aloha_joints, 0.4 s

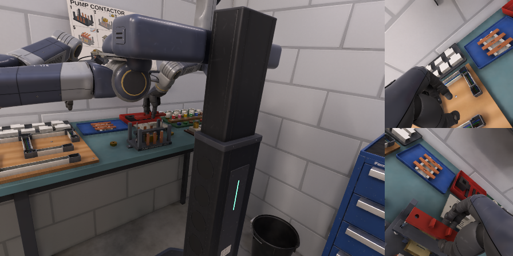R joints 13 102 -90 127 66 -97 113, 342 -12 134, 0 0 -100, 100 1 0, 21, tips 14 28 124, 24 63 126, 6 64 125, -10 42 56, -22 42 51. L joints 88 89 -69 127 78 -79 40, 395 296 184, 1 0 -100, -100 -1 -1, 11, tips 15 -28 124, 15 -66 126, 7 -43 74, -10 -40 66, -22 -39 60. Torso joints 538. Base. Camera -472 450 390, 71 -63 -31, -63 -77 9
[1.531, 1.548, -1.201, 2.215, 1.355, -1.376, 0.695, 0.12, 0.015, -0.028, 0.124, 0.015, -0.066, 0.126, 0.007, -0.043, 0.074, -0.010, -0.040, 0.066, -0.022, -0.039, 0.060, 0.226, 1.787, -1.568, 2.212, 1.147, -1.700, 1.965, 0.22, 0.014, 0.028, 0.124, 0.024, 0.063, 0.126, 0.006, 0.064, 0.125, -0.010, 0.042, 0.056, -0.022, 0.042, 0.051, 0.538, 0.000, 0.000, 0.000]

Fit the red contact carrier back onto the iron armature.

[1.531, 1.546, -1.203, 2.215, 1.354, -1.374, 0.694, 0.12, 0.015, -0.028, 0.124, 0.016, -0.066, 0.125, 0.006, -0.043, 0.075, -0.010, -0.040, 0.067, -0.021, -0.039, 0.060, 0.176, 1.775, -1.585, 2.215, 1.145, -1.721, 2.013, 0.06, 0.017, 0.049, 0.118, 0.022, 0.052, 0.122, 0.005, 0.056, 0.121, -0.010, 0.042, 0.056, -0.021, 0.042, 0.051, 0.538, 0.000, 0.000, 0.000]
